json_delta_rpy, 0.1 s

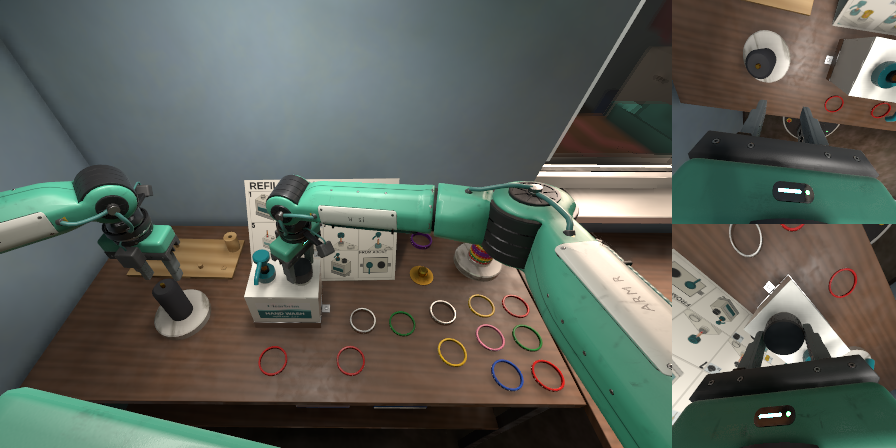R 525 175 188, 0 0 -100, -92 40 0, 55. L 416 430 251, 0 0 -100, 15 -99 0, 51. Base. Camera 135 18 749, 69 13 -71, 18 -98 0

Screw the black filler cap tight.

{"right": {"rotation": {"roll": 0.0, "pitch": 0.0, "yaw": -5.5}, "grip": 0.48}}
